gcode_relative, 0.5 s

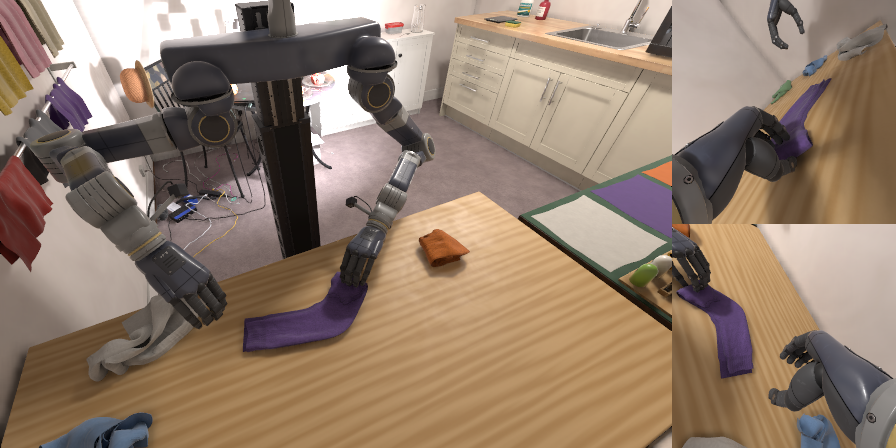R 428 -323 958, 0 0 -100, 81 58 0, 50, tips 15 14 124, 21 79 125, 4 80 125, -13 80 122, -28 82 109. L 385 -1 805, 30 -41 -86, -49 71 -51, 28, tips 16 -26 124, 21 -69 125, 4 -70 125, -13 -67 122, -28 -69 109. Base. Camera 840 -225 1449, -68 29 -67, 41 91 -3

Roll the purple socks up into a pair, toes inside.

T1 G91 G1 X0.0 Y0.0 Z0.0 A0.0 B0.0 C0.0 S50.5
T2 G91 G1 X1.8 Y-1.7 Z-3.7 A-2.3 B-1.4 C0.1 S12.5
T2 M100 (thumb) 0.8 -10.7 -1.6
T2 M100 (index) 0.0 7.1 -0.9
T2 M100 (middle) 0.0 2.6 -0.9
T2 M100 (ring) 0.0 2.4 0.0
T2 M100 (little) 0.0 2.4 0.0
